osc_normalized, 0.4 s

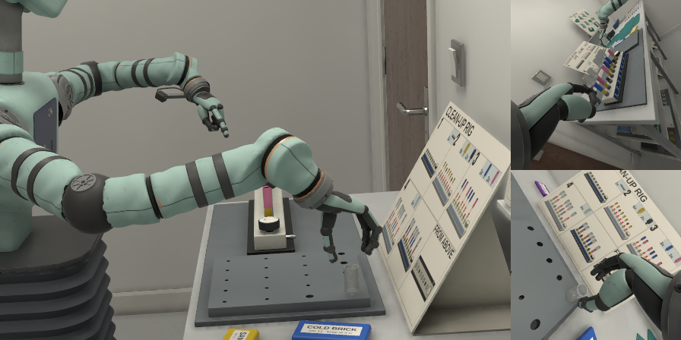R 664 -401 99, 7 2 -100, 95 31 7, 44, tips 13 11 105, 20 67 106, 6 67 105. L 429 287 145, 17 -20 -97, -62 74 -26, 0, tips 28 -65 80, 24 -92 102, 5 -34 53. Base. Camera 549 -1659 576, -2 97 -26, 100 0 -7

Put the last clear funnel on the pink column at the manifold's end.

[0.004, 0.006, -0.114, 0.000, 0.000, 0.000, 0.18, 0.001, 0.037, 0.000, 0.000, -0.032, 0.000, 0.000, -0.029, 0.000, 0.000, 0.000, 0.000, 0.000, 0.000, 0.000, 1.00, 0.000, 0.000, 0.000, 0.000, 0.000, 0.000, 0.000, 0.000, 0.000, 0.000, 0.000, 0.000]
